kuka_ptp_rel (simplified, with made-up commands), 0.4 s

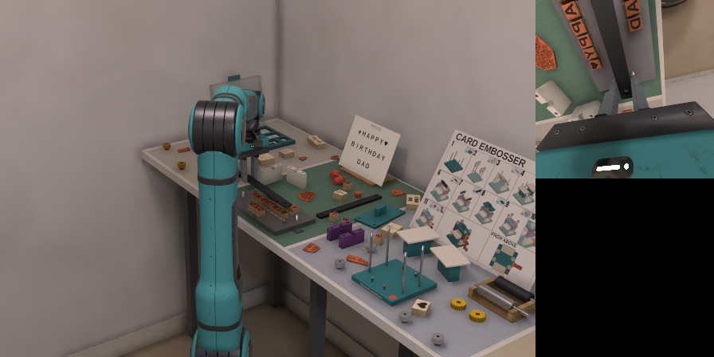R joints -28 -3 112 0 71 -38, 542 256 879, 0 0 -100, -91 41 0, 22. Camera -1311 -1061 1904, 75 51 -41, 56 -83 0

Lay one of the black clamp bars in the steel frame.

PTP_REL {A1 -0.51, A2 -0.19, A3 2.38, A4 -0.03, A5 -2.22, A6 -0.74}
GRIP(0.0)
